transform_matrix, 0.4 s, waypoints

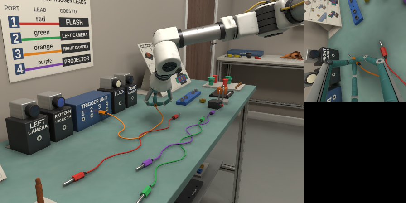R 724 -217 57, 57 -40 -72, -59 41 -70, 2, tips 0 -3 194, 10 2 198, -9 2 198. Base. Camera -27 539 371, 68 -67 -28, -70 -71 0
matrix: -0.568 -0.591 0.573 0.724 -0.823 0.407 -0.396 -0.217 0.001 -0.697 -0.717 0.057; gripper: 0.002; thumb: 0.000 -0.003 0.194; index: 0.010 0.002 0.198; middle: -0.009 0.002 0.198
base: 0.000 0.000 0.000

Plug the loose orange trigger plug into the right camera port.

matrix: -0.240 -0.698 0.675 0.752 -0.971 0.171 -0.168 -0.245 0.002 -0.695 -0.719 0.087; gripper: 0.024; thumb: 0.000 0.009 0.189; index: -0.020 -0.011 0.183; middle: 0.020 -0.011 0.183
